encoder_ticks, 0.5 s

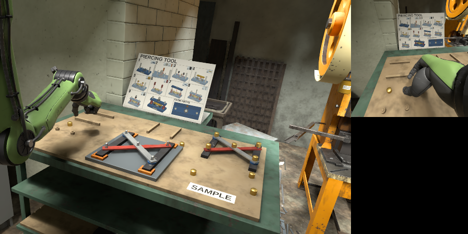R joints -3 1 111 -58 49, 521 -144 89, 35 44 -83, 80 -60 2, 15, tips 15 24 124, 16 65 125, 6 43 73, -10 40 65. Torso joints 826. Base. Camera -352 -531 427, 94 5 -34, 9 -99 10
2015,2065,3313,1382,2608,15,15,24,124,16,65,125,6,43,73,-10,40,65,826,0,0,2048

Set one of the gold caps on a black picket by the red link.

2055,2025,3285,1354,2507,16,15,24,124,15,69,125,6,43,74,-10,40,66,826,0,0,2048
